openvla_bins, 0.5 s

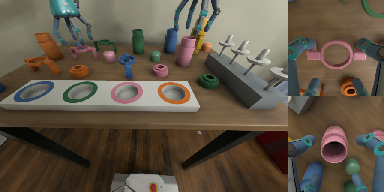R 163 -233 327, -1 71 71, -100 -6 5, 83, tips 0 -48 123, 48 0 123, 0 48 123, -48 0 123. L -279 -239 405, 1 70 71, 75 -48 47, 87, tips 0 50 123, 50 0 123, 0 -50 123, -50 0 123. Base. Camera 1001, 0 -71 -71

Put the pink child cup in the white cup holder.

130 153 154 128 129 127 135 128 133 128 123 128 128 128 123 128 133 128 128 128 128 128 128 128 128 176 128 128 128 128 128 128 128 128 128 128 128 128 128 128 128
